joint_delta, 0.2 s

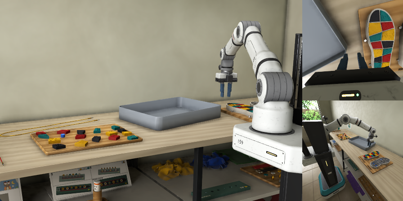R joints 115 55 60 0 64 -13, -238 -634 127, 0 0 -100, -98 21 0, 30. Torso joints 507. Base. Camera 1131 1014 492, -47 -86 -19, -88 48 1

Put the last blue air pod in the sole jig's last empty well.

R500500501500500500500 B553500500
